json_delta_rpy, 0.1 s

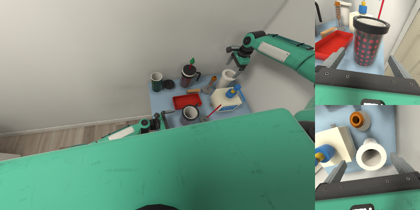R 585 -600 209, -1 0 -100, 99 -12 -1, 110. L 359 -183 86, 9 -98 -18, -100 -9 0, 110. Base. Camera 118 -15 801, 45 -9 -89, -19 -98 0

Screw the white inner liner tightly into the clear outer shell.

{"right": {"position": {"x": -0.6, "y": -4.1, "z": -4.1}, "rotation": {"roll": 0.1, "pitch": -0.1, "yaw": 1.7}}}
